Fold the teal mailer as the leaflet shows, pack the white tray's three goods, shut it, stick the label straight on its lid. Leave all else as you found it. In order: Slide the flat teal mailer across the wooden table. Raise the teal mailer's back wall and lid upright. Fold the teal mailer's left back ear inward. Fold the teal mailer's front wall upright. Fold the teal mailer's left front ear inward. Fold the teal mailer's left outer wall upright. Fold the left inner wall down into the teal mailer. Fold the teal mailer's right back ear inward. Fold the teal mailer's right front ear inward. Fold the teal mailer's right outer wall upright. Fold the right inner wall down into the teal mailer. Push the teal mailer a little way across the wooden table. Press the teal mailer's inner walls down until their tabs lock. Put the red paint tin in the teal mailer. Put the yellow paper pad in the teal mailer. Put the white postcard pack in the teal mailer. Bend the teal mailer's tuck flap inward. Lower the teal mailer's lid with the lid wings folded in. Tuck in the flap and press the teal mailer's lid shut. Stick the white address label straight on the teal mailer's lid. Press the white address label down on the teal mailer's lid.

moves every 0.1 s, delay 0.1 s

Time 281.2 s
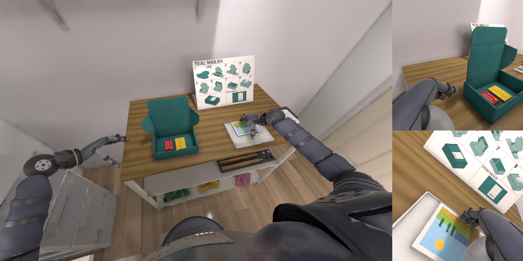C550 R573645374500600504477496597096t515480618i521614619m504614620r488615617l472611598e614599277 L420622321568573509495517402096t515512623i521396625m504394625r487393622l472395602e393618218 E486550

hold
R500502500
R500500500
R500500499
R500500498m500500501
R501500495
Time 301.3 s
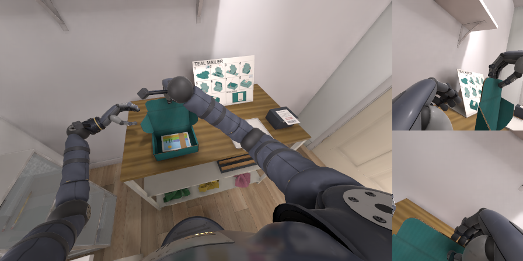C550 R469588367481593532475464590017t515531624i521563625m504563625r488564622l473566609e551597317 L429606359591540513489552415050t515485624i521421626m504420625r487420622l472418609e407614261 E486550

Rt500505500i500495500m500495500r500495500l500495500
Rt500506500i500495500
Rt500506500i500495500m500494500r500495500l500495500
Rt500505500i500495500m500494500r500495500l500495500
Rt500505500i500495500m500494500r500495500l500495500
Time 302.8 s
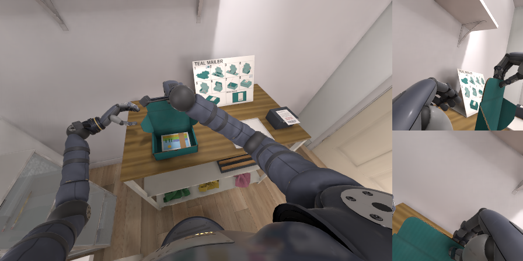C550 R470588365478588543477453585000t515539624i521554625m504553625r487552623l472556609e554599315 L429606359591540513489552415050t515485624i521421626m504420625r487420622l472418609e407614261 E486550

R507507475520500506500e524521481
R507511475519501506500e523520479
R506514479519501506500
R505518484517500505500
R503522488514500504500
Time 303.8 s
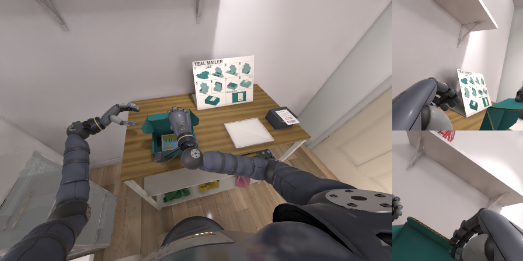C550 R473598350468549581487413548000t515540624i521555625m504555626r487554623l473556609e571616296 L429606359591540513489552415050t515485624i521421626m504420625r487420622l472418609e407615261 E486550

hold
R500504502499501500500t501512496i500496499m500495498l500499500
hold
hold
R501508499497500499500t501506498i500498499m500498499r500498499e501500501
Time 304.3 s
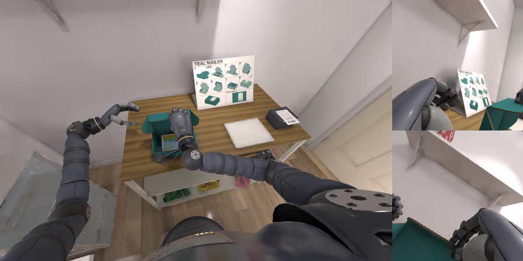C550 R473599350467549581487413547000t515540624i521555626m504556626r487555623l472555609e572617296 L429606359591540513489552415050t515485624i521421626m504420625r487420622l472418609e407615261 E486550

R502512495495500499500t500499500i500500499m500499500r500499500l500501500e502501499
R502516496492501498500t500498500i500501500m500501500r500501500l500502500e501502497
R501520500490501497500t500498500i500502500m500502500r500502500l500504500e499501498
R500521505487500497500t500499499i500503500m500501499r500503499l500505500
R499521508484500496500t500496498i500508499m500504498r501504498l500509500
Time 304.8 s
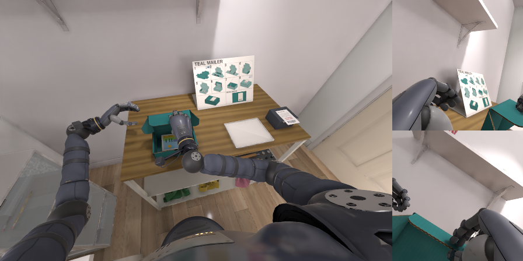C550 R474604348469557576485418555013t515533625i522557626m504563628r486561624l473558609e572617296 L429605359591540513489552415050t515485624i521421626m504420625r487420622l472418609e407615261 E486550

R499518508484500496500t500487498i500515500m501510498r501514498l500514500
R499514506486500497500t500480499i500519500m501516497r501517499l500519500
R501507500489499498500t500484500m501515497r501512499l500515500
R504500492491498498500t500492501m500511498r501508499l500509499
R511490481488494499500t500498501i499502500r500504500
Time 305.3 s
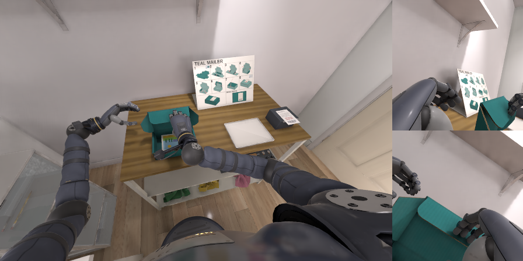C550 R474610348472574560480434572050t515515624i522578625m505582624r487577622l473580610e570616297 L429606359591540513489552415050t515485624i521421626m504420625r487420622l472418609e407614261 E486550

R520484475483491501500m499498501r500502500e524487506
R529488485480488504500m499494502e541479505
R535497500479487507500r500499500e557471499
R544502512478487509500
R552504517478487510500
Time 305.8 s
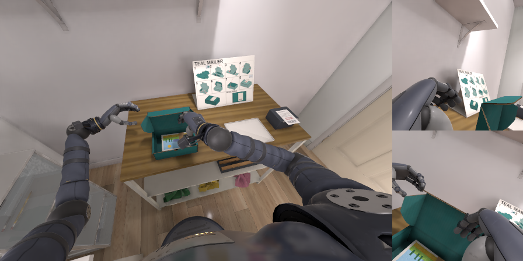C550 R487607341458587527468458585050t515514624i521579625m504580625r488581621l473582609e587608298 L429606359591540513489552415050t515485624i521421626m504420625r487420622l472418609e407615261 E486550

R550504517481488510500e566443483
R543502515485490508500e548447486
R537502513488492507500e533457487
R534503512488493506500e523467489
R532504512488492506500e514481491
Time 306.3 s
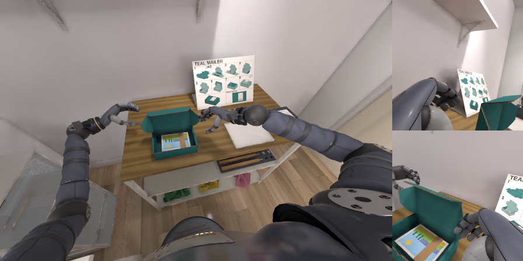C550 R510608347444582492456478587050t515514624i521579625m504580625r488580622l473582609e617582290 L429606359591540513489552415050t515485624i521421626m504420625r487420622l472418609e407614261 E486550

R529503511489490507500e506497492
R524503510491489508500e499511494
R510501514495489511500
R495499521499489515500
R481498533504490520500
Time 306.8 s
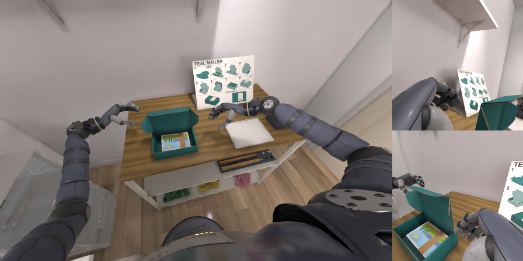C550 R521609354435570470443482581050t515514624i521579625m504580625r488580622l473582609e618582288 L429606359591540513489552415050t515485624i521421626m504420625r487420622l472418609e407614261 E486550

R472497544506491524500
R463497547507492526500
R459497543508494524500
R470499526506496515500
R488500509
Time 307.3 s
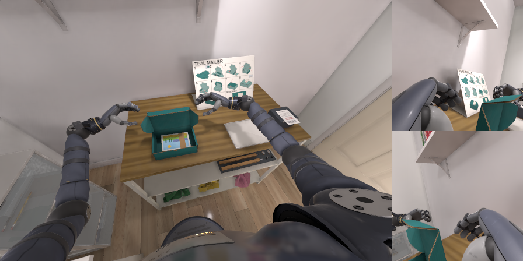C551 R504606375416541465447449568050t515514624i521579625m504580625r488580622l473582609e588603302 L429606359591540513489552415050t515485624i521421626m504420625r487420622l472418609e407614260 E486550

R500500501
R502500499500501500500
L502500500
R492500496503502501500 L511500502503502501500
R484498491507503502500 L523500502506504502500
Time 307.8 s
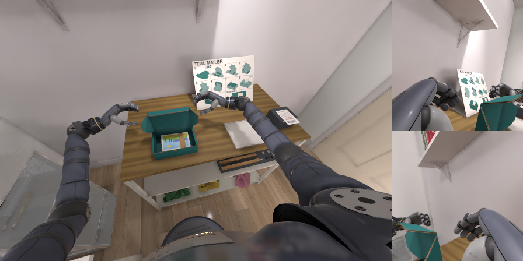C550 R502606376415540465448447567050t515514624i521579625m504580625r488580622l473582609e582604304 L429606359591540513489552415050t515485624i521421626m504420625r487420622l472418609e407615261 E486550

R484497486510503502500e502511488 L526498498510503503500
R488496485513503503500e503511488 L523497493513502503500
R489498486511501503500 L518498492511501502500
R487499488506500502500 L516499494506500501500
R489499490503500501500 L513499495504500501500t501500500
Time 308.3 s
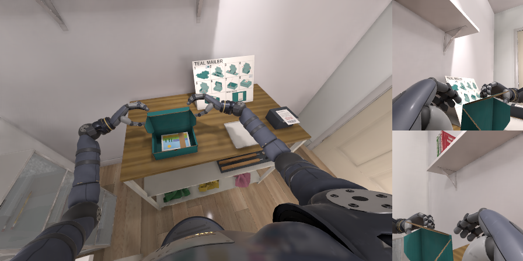C550 R494605370412541476453433558050t515514624i521579625m504580625r488580622l473582609e582609299 L441605357590542516483566427050t514486624i521421626m504420625r487420622l472418609e413618260 E486550

R492499490504500501500 L512499495505500501500
R495498488510500502500 L512499491510500502500
R497499483517500504500 L511500486516500503500e502508485
R500505474524500506500t502501500 L511505477524500505500t502500500e502512477
R502512466529500507500 L511512469529500506500e504514470
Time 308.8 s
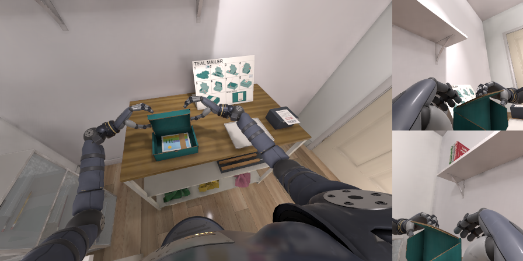C551 R491604363410542485456421544051t514514624i521579625m504580625r488580622l473582609e581614294 L447605352587542525479578441051t514486624i521421626m504420625r487420622l472418609e416622255 E486550

R503517467528500507500t502501500 L511516469529500506500t502500501e509514472
R503518472525499506500t502501500 L509518473525500505500e508511478
R504520477520499505500 L506520477520501504500e507509481
R506521480515500504500 L503521479515501503500
R508521483509500502500t502500500 L500521481509500502500t502499500i500502500
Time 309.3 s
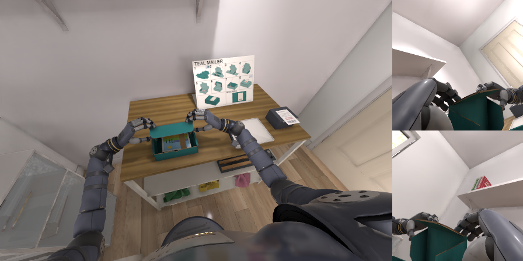C550 R494613349406535502465406504051t515515624i521581625m504580625r488580622l473582609e578624280 L451613339583535542470594481052t515486625i521418626m504420625r487420622l472418609e419628243 E486550

R510521485t502500500 L497521483i500504499
R511520489499499500500 L495520486499500500500t501496499i500503499m500501500r500504500l500504500
R510518492497499499500i500495500 L494518489497501499500t500492499i499504500m500502500
R506511496497500499500 L495511493
R502505499i500494500 L498504498499500500500t500494499i499506500m500502500r500502500l500502500
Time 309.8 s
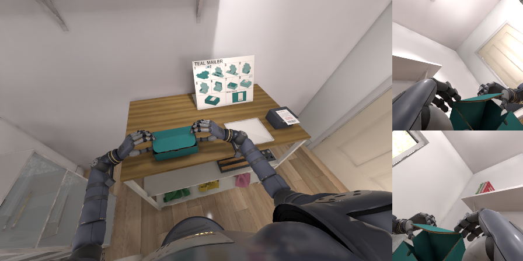C550 R499622342406534503466406501052t516514624i521582626m504580625r488580622l473582609e579627272 L449623331584534543470594484048t515482624i521417625m504422625r487423622l472421609e421630235 E486550

Lt500506500i500504500m500499500r500496500l500496500
Ri499494499 Lr500496500
R501500501t499500500 Li500504500
R506495503
R512488504499500499500e512494502 Li499504499
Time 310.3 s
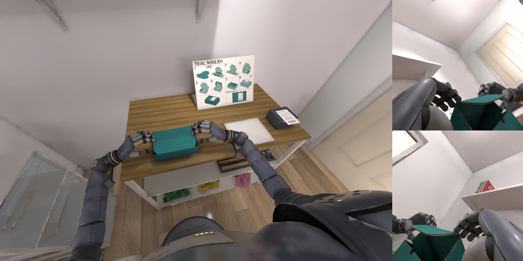C550 R500622342406534503466406501050t516514624i521579625m504580625r488580622l473582609e580627271 L449623330583534543470594484051t515486624i522419626m504421625r487420622l472418609e421631234 E486550

R511481502489501495500e524489501 Li499505499
R505477499478502490500i500502500e535483500
R500479496467503485500i500503501e545474505 Li499505500
R499484496461504481500i500503501e552460515
R499488495460505481500e549451523
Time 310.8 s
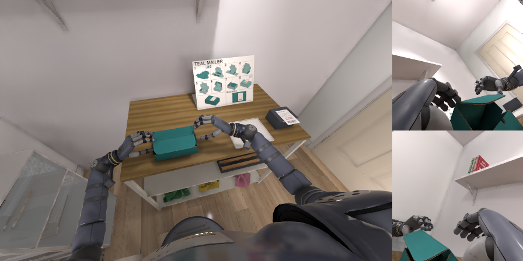C550 R503613342414549490451421535050t515514624i521578625m504580625r488580622l473582609e594619273 L449623331583534543470594484051t515486624i521419625m504421625r487420622l472418609e421631234 E486550

R498491494464505483500e538450526
R486495492474503488500e518465526 Li500505500
R465498490488502495500e496487524
R450500488497501499500e481503524 Li500505500
R447501487499500500500
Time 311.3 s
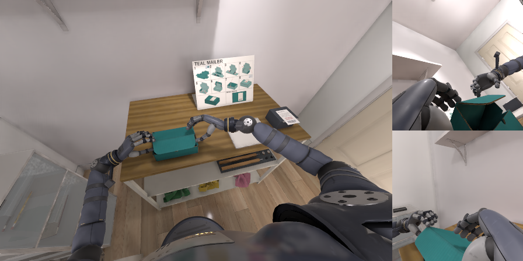C550 R493611336424558470440457567050t515514624i521579626m504580625r488580622l473582609e608600286 L449623330583534543470594484051t515486624i521420626m504421625r487420622l472418609e421631234 E486550

R454503491498500498500
R464506497495500495500 Li499506499
R476508501493501494500 L496497500
R486508503494501494500 L490490500
R493506502496500496500 L483488510491499499500
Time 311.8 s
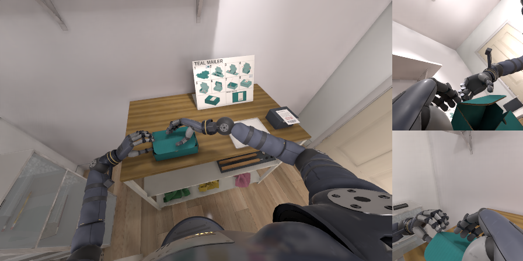C550 R474614333428560465437466570050t515514624i521579626m504580625r488580622l473582609e596601298 L448622330583534543470594484049t515486624i520423625m504421625r487420622l472418609e421630234 E486550

L478493527475498498500i500502500
L476500545461496497500i500499500
L476504558451494496500i501496500
L480507564454494498500
L486507563467496501500
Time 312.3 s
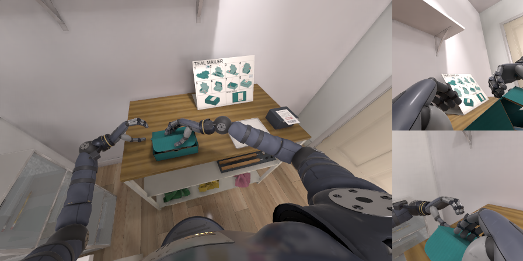C550 R473614334430561464436469571050t516514624i521579626m504580625r488580622l473582609e594601300 L436621350584550522477569431049t515486624i521423625m504421625r487420622l472418609e409622246 E486550

Rt499500500 L495508555481498502500
L506511544489499502500
L522514532494500503500i500499500
Rt498501500 L539517522496500503500
L550519516497501502500
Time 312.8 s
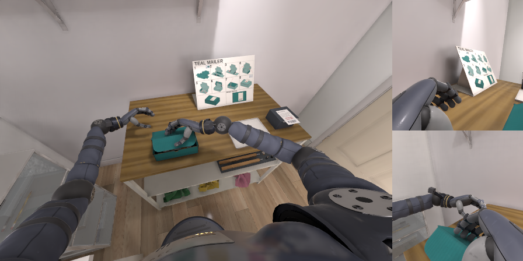C551 R473615334430561464437469571050t516514624i521579626m504580625r488580622l473582609e594601300 L440627373582557508476545414050t515486624i521421625m504421625r487420622l472418609e409606273 E486550

L553518511497502501500
L549514506496504502500e521497511
L541510499496504502500e514500505
Rt499500500 L528506494497504501500
L517505490498502501500
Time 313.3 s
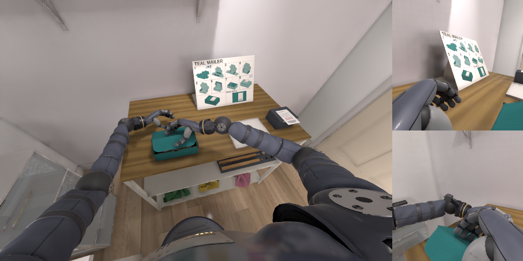C551 R473615334430561464437469571050t515515624i521579626m504580625r488580622l473582609e594601299 L464635376581559499470539413050t515486624i521421625m504421625r487420622l472418609e421605280 E486550

L509501491499501501500
L503501495499501500500
hold
Rt499500500
hold
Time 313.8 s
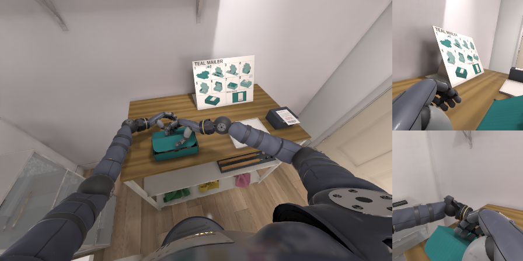C550 R473615334430561464436469571050t515514624i521579626m504580625r488580622l473582609e594601300 L468636374580560496468537413050t515486624i521421625m504421625r487420622l472418609e422608278 E486550

hold
Lt500500501i500500501
R500499499
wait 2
Rt501500500
Lt500500499
R500501500501500501500
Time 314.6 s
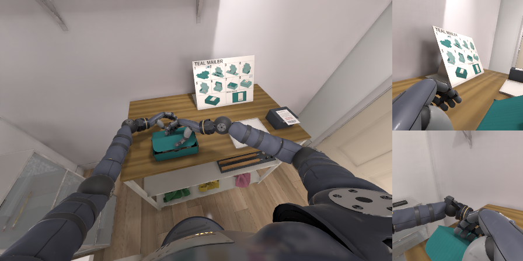C550 R473615333430561464436469571050t515514624i521579626m504580625r488580622l473582609e594601300 L468636374580560496468537413050t515486625i521421626m504421625r487420622l472418609e422608278 E486550

R500505502505500504500
R500510504509500508500
R500512506507500507500t499500500
R499511508503500503500
R497509511500500500500t498500500
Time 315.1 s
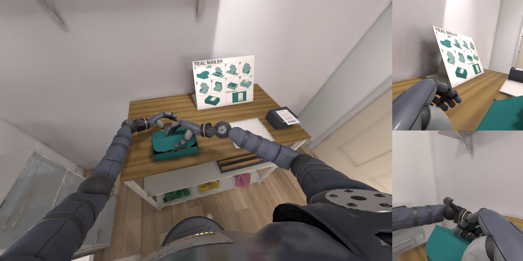C550 R473618336425558469440457567050t517514624i521579626m504580625r488580622l473582609e593606296 L467636374580560496468537413050t515485624i521421626m504421625r487420622l472418609e422608278 E486550

R496509512498500498500t497500500r500499500 Lt500501501
R497508509 L500500500
R499506505t496501500
R500505501502501501500t496502500
R501506500503501502500t495503500
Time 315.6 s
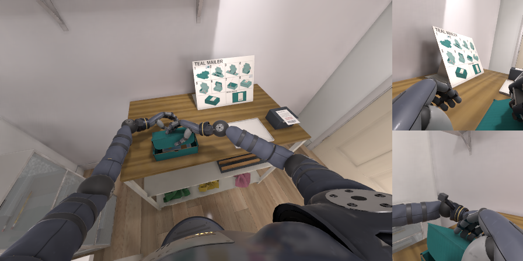C550 R472621340425559468439459568052t517513625i521579626m504580625r488580622l473582609e589608297 L467636374580560496468537413050t514486625i521421626m504421625r487420622l472418609e422608278 E486550

R501508499504500504500r499499500 Lt501500499
R501509497505500504500t495503499
R502510496506500505500t495504499 Lt502501499
R502510495505500505500
R501508493500500501500r500497500 Lt502503500
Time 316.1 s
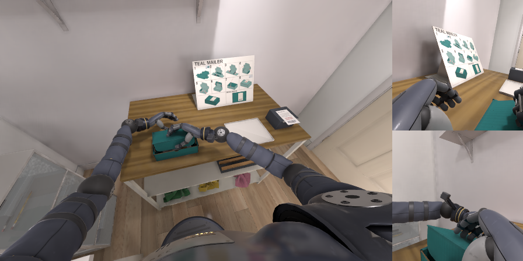C550 R473625338421556474443449564051t515513624i521579626m504580625r487582622l473582609e588613290 L467636374580560496468537413048t514484624i521421626m504421625r487420622l472418609e422608278 E486550

R500505492494499496500
R499504493490499492500e511479520 Lt502503501
R498504495489499490500t499504500r500493500 Lt502502501
R498505497489499490500t500504500r500492500l500499501
R499506497489499491500t501504500r500491500
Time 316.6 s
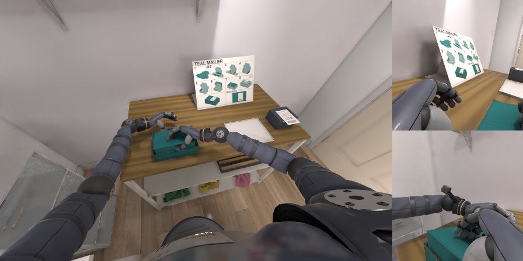C550 R473627335427560468439462569050t512514624i521579626m504580626r487584622l473583609e591608294 L468636374580560496468537413051t516487625i521421626m504421625r487420622l472418609e422608278 E486550

R499506498490500491500r500490499
R499506499491500492500t502503500r500490499 Lt499500500
Rt502501500
Rt502498500
Rl499498500 Lt499499500
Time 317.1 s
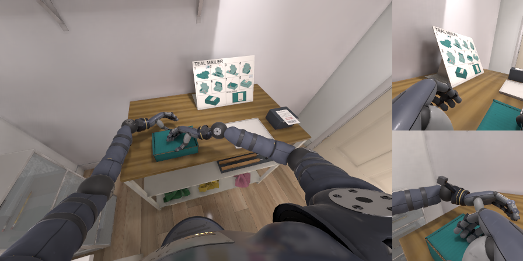C550 R473628335433563460435478573048t515517624i521579626m504580626r488577621l473583609e591603300 L468636374580560496468537413051t516487625i521421626m504421625r487420622l472418609e422608278 E486550

Rt500498500r500497500
R500501498t500504500i500495500m500495500r500493500l499497500 L499499501t500496500i500505500m500504500r500504500l500505500
R502493499t500512500i500488500m500488500r500489500l499489500 L492494505500499500500t500495499i500503499m500501500
R504485499i500487500m500488500r500495500l500488500 L485487507500498501500t501483497i500509498m500504499
R507484502t500509500i500493500m500494500r500495500l500490500 L477476500498498506500t500496500i500503500m500501500
R511489502501500500500t500503500i500497500m500496500 L473467490496499512500t501487498i500508499m500505499r500501500
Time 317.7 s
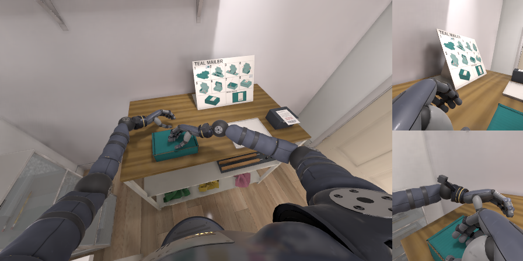C551 R474625335434563460435478573027t515526624i521567626m504568626r488569621l473571609e592601300 L463632375579561497469536412035t516476623i521427624m504424625r487424622l472423609e421606279 E486550

R521493504503502500500i500497499 L471464480495502522500t499506501i500497501m500501501
R532495506504503501500t501509498i500493498m500495499 L474470471495504531500
R544495509507504502500t500501500i500500499m500499500 L482482460497507538500
R552495511509505502500i500502501 L490494452499509540500
R559497512510506502500 L497501452501510536500
